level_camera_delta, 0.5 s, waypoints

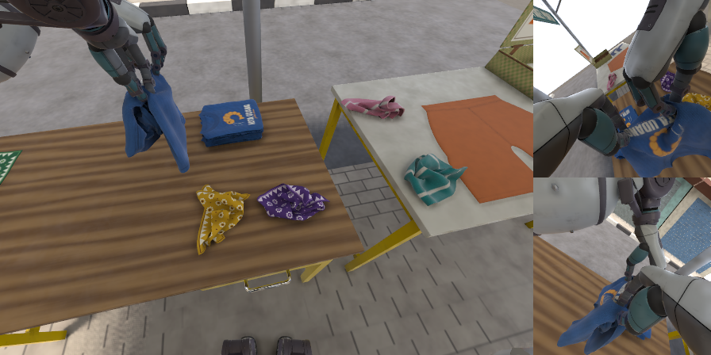R -282 280 420, 0 100 0, -21 0 98, 0, tips 20 51 151, 31 72 154, 5 72 154. L -308 291 543, 0 100 1, -98 0 -21, 0, tips 25 -51 152, 28 -72 155, 6 -67 153. Base. Head 0 56. Camera 1407, 0 83 56, 100 0 0

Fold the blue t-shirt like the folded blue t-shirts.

R500499498500500500499t504518493i499484493m500493496 L499498499500500500500t499479491i501520492m500506497 B500500500
